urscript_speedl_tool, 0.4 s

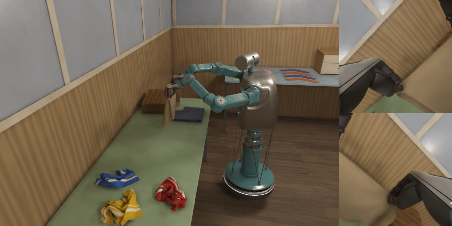R 16 703 1985, -30 95 6, -93 -31 20, 2, tips 16 33 125, 21 50 126, 4 50 126. L -30 703 1771, -30 95 7, 93 31 -20, 0, tips 15 -33 125, 22 -49 125, 2 -49 124. Base. Camera 1040, -1 43 90, 100 3 0

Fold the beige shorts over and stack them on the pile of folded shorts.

speedl(in_tool([0.000, 0.000, 0.000, 0.00, 0.00, 0.00]), a=5) # right
rq_move(255) # right
set_thumb([0.000, 0.000, 0.000]) # right
set_index([0.000, 0.000, 0.000]) # right
set_middle([0.000, 0.000, 0.000]) # right
speedl(in_tool([0.000, 0.000, 0.000, 0.00, 0.00, 0.00]), a=5) # left
rq_move(255) # left
set_thumb([0.000, 0.000, 0.000]) # left
set_index([0.000, 0.000, 0.000]) # left
set_middle([0.000, 0.000, 0.000]) # left
set_base([0.000, 0.000, 0.000])
